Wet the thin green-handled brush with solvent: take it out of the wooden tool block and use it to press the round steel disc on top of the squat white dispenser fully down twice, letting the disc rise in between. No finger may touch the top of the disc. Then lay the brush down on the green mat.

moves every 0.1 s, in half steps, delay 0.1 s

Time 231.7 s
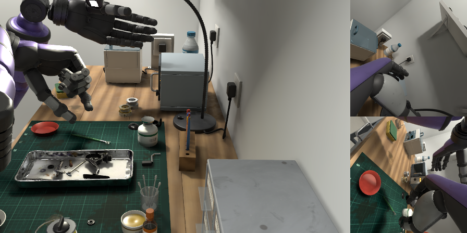C525 R433611497558579478543493590030t526543718i526622719m511576630r483571615l463568604e423557371 L472560564592501462465463414168t526518716i537318718m507317719r478316713l451319680e333653569

R501430470506512510500e514392463
R501450478504510508500e507426470
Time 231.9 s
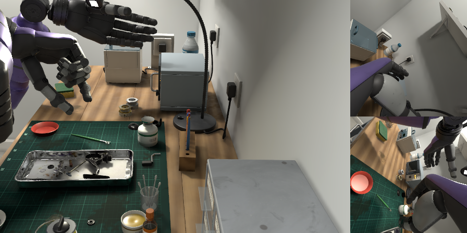C525 R433602493554581479547491588030t526543718i526622719m511576630r483571615l463568604e424544368 L472560564592501462465463414168t526518716i537318718m507317719r478316713l451319680e333653569

R501468486502508504500e503454480
R498486492500504502500
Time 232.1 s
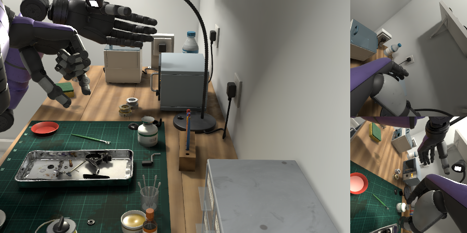C525 R433598491551583479550491586030t526543718i526622719m511576630r483571615l463568604e425538366 L472560564592501462465463414168t526518716i537318718m507317719r478316713l451319680e333653569

R498492498
hold
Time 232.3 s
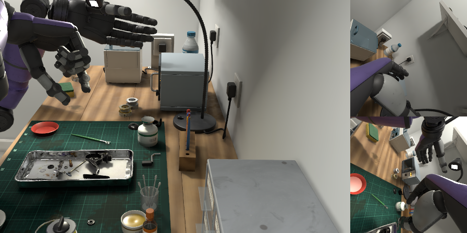C525 R433597490551584479551491585030t526543718i526622719m511576630r483571615l463568604e425537366 L472560564592501462465463414168t526518716i537318718m507317719r478316713l451319680e332652569

hold
hold
